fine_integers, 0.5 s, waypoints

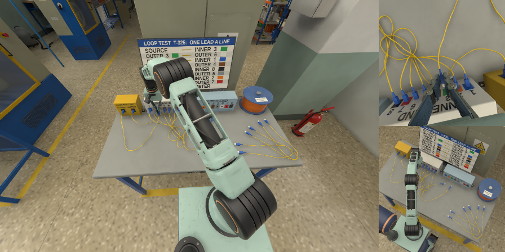R 604 305 84, 1 0 -100, 0 100 0, 12. Base. Camera -5 131 700, 61 -3 -79, -5 -100 0
60356,30534,8399,-59,31339,-33,1173,0,0,0

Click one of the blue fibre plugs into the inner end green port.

62079,30588,7104,-17,31236,6,0,-2,11,0
